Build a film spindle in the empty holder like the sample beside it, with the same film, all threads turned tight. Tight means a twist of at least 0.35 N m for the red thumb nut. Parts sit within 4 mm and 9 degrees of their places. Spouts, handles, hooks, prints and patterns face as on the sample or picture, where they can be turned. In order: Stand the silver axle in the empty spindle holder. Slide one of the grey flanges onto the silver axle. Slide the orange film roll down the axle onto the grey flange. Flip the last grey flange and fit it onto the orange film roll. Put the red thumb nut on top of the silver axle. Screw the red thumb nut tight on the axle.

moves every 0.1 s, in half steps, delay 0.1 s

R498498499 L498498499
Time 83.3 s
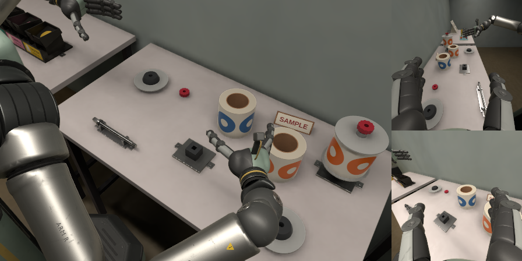C548 R527655384492522597600508506126t500425645i523574647m500574647r477574647e463645283 L425636484582524448444511418126t500576645i523426647m500426647r477426647e310655490

R498494499 L498494499
R498484499e502486501 L496486498e500486500
R496472500e500472500 L496472498e498472499
R496460500e500462500 L496460500e500462500
R496450498e502458501 L496452500e503458504
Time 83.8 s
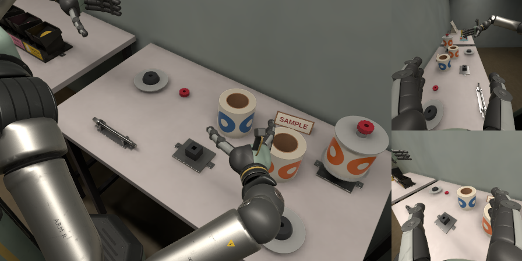C548 R527651384492522597600508506126t500425645i523574647m500574647r477574647e463642283 L425632484582524448444511418126t500576645i523426647m500426647r477426647e310652491

R498446499e504456502 L498448499e505456504
R498452499e502456501 L498454499e503456504
R498458499e502458501 L498458499e500458500
R498456499e502458501 L498456499e500458500
R498456499e502458501 L498456499e502458501
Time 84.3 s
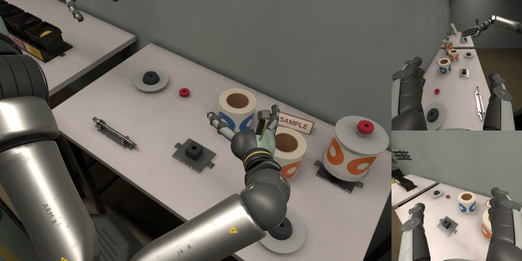C548 R527638384492522597600508506126t500425645i523574647m500574647r477574647e463631283 L425619484582524448444511418126t500576645i523426647m500426647r477426647e310641491

R496458498e500458500 L496458498e500460500
R496460500e500458500 L496460498e500458500
R496460500e502460501 L498460499e500458500
R498456499e502458501 L497456501e502458501
R498454499e502458501 L497456501e502458501
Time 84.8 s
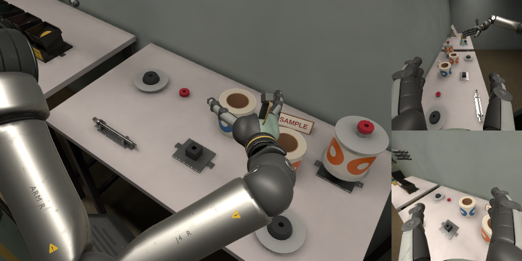C548 R527627384492522597600508506126t500425645i523574647m500574647r477574647e463619283 L425608484582524448444511418126t500576645i523426647m500426647r477426647e310629491

R498458499e502458501 L496460498e500458500
R496468498e500460500 L496468498e497462496
R496480498e500470500 L496480498e498474495
hold
hold
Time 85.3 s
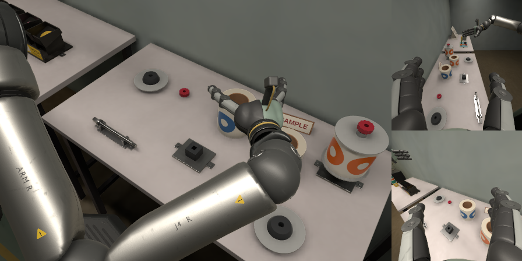C548 R527619384492522597600508506126t500425645i523574647m500574647r477574647e463609283 L425600484582524448444511418126t500576645i523426647m500426647r477426647e310619490

hold
hold
hold
B500498497
B500491486
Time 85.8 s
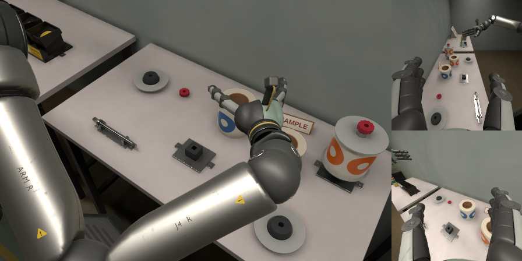C548 R527619384492522597600508506126t500425645i523574647m500574647r477574647e463609283 L425600484582524447444511418126t500576645i523426647m500426647r477426647e310619490

B500481469
B500471453
B500465443
B500462439
B500463441
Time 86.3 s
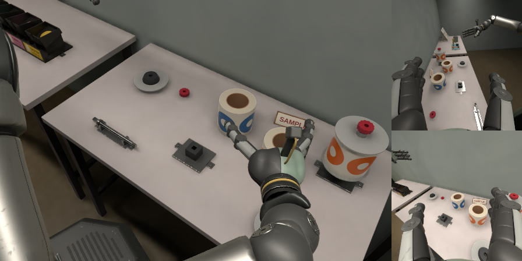C548 R536619349508522597599508490126t500425645i523574647m500574647r477574647e458608263 L450600464572524435432511428126t500576645i523426647m500426647r477426647e333619489

L491498505 B500468448
B500479463
B500490481
hold
hold
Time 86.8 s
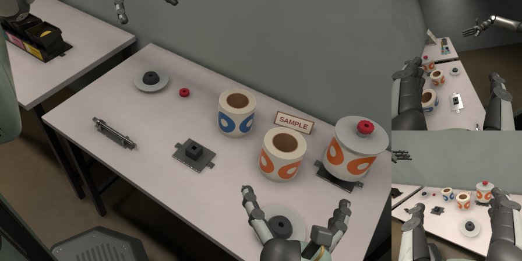C548 R538619316521521595597508477126t500425645i523574647m500574647r477574647e447609240 L470600441562525426422511438126t500576645i523426647m500426647r477426647e361619483

hold
hold
hold
hold
hold
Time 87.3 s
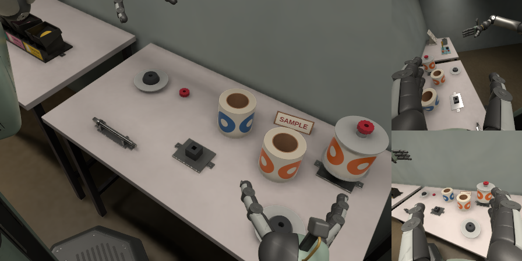C548 R538619317521522595597508477126t500425645i523574647m500574647r477574647e447609240 L470600443563524426422511438126t500576645i523426647m500426647r477426647e361619483

hold
hold
L495502502
L489520499503502508500t500496500i500504500m500504500r500504500e485480513
L481540498507502517500t500493500i500508500m500508500r500508500e471462524
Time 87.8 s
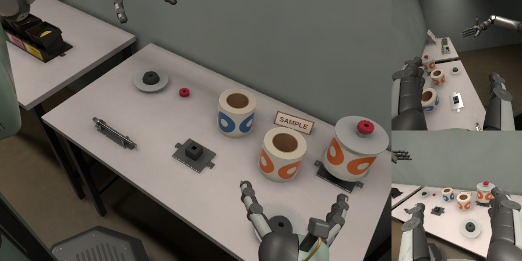C548 R538619318521522595597508477126t500425645i523574647m500574647r477574647e447609240 L469601443562525426422511438126t500576645i523426647m500426647r477426647e361619483

L471564500512502526500t500490500i500510500m500510500r500510500e465444532
L464584501513504533500t500489500i500510500m500510500r500510500e469440532
L462592502516504536500t500491500i500510500m500510500r500510500e482446529
L463592502518502537500t500492500i500511500m500511500r500511500e491446529
L463594502518500537500t500494500i500511500m500511500r500511500e501452525
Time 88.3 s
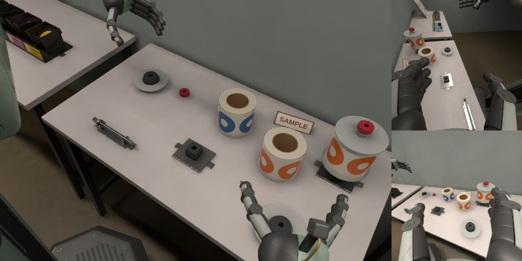C548 R538619318521522595597508477126t500425645i523574647m500574647r477574647e447609240 L461622443550550429419496441103t500562646i523441647m500441647r477441647e354606490

L462596500519500535500t500494500i500511500m500511500r500511500e509460522
L462594500519500535500t500493500i500511500m500511500r500511500e519470520
L462594502520498536500t500492499i500511500m500511500r500511500e529486514
L462594500521498534500t500491499i500511500m500511500r500511500e533494509
L463594498521498534500t500491500i500512500m500512500r500512500e540496510
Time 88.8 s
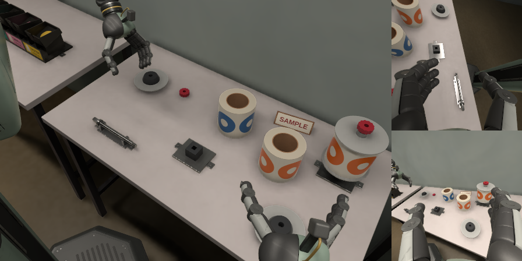C548 R538619318521522595597508477126t500425645i523574647m500574647r477574647e447609240 L451649443528575440424479438077t500553645i523458647m500458647r477458647e357596496

L463594498521496534500t500490500i500512500m500512500r500512500e547500509
L463594498522496533500t500490500i500512500m500512500r500512500e548506505
L461596497524496534500t500490500i500511500m500511500r500511500e556510502
L460596496524496534500t500490500i500506500m500506500r500506500e560514500
L461596497525496532500t500489500i500504500m500504500r500504500e566516496
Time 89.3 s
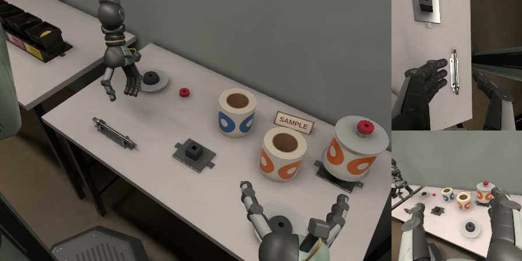C548 R538619317521522595597508477126t500425645i523574647m500574647r477574647e447609240 L441675443503591458434470431047t500540645i523475647m500475647r477475647e369597497

L463594498524496529500t500488500e568516492
L470574499520496523500t500495500e560512491
L477550498515496516500t500492498i500505499m500505499r500505499e545508493
L486530498509498509500t500498500i500500499m500500499r500500499
L491514500505500504500t500495500i500499500m500499500r500499500
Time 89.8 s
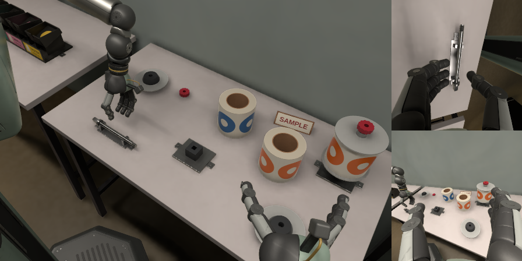C548 R538619317521522595597508477126t500425645i523574647m500574647r477574647e447609240 L433696443484595475443470423032t500528645i523479647m500479647r477479647e384600496

L494504499t500492498i500502499m500502499r500502499
Lt500499500i500499500m500499500r500499500
Lt500499500
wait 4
L496498500
hold
